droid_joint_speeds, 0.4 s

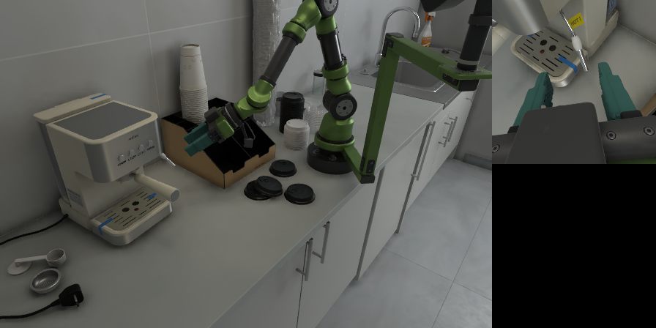R joints -4 14 28 127 -131 34 126, 459 178 179, 84 9 -53, 11 -99 0, 57. Camera 366 1032 624, -6 -86 -51, -100 7 0

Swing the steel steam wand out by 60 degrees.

[0.10, 0.55, -0.04, -0.34, -0.83, 0.29, 0.29, 0.61]
